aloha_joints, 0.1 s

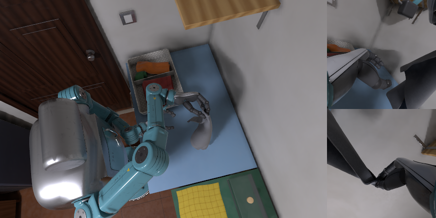R joints 121 -13 -113 76 43 -108 23, 559 -34 1299, 35 -93 -5, 93 35 0, 0, tips 13 38 125, 21 50 125, 4 50 126. L joints 13 3 -54 128 -57 -89 125, 441 49 1090, 85 -39 -34, -42 -91 0, 50, tips 15 -15 124, 21 -80 125, 4 -80 125. Torso joints 382. Base. Camera 367 -256 2044, 5 37 -93, 95 -32 -7
[0.231, 0.052, -0.944, 2.230, -0.987, -1.559, 2.185, 0.52, 0.015, -0.015, 0.124, 0.021, -0.080, 0.125, 0.004, -0.080, 0.125, 2.105, -0.225, -1.974, 1.319, 0.747, -1.878, 0.393, 0.00, 0.013, 0.038, 0.125, 0.021, 0.050, 0.125, 0.004, 0.050, 0.126, 0.382, 0.000, 0.000, 0.000]

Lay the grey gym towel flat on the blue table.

[0.234, 0.041, -0.946, 2.223, -0.998, -1.566, 2.184, 0.52, 0.015, -0.014, 0.124, 0.021, -0.080, 0.125, 0.004, -0.080, 0.126, 2.105, -0.225, -1.974, 1.319, 0.747, -1.878, 0.393, 0.00, 0.018, 0.069, 0.112, 0.019, 0.032, 0.117, 0.005, 0.040, 0.121, 0.382, 0.000, 0.000, 0.000]
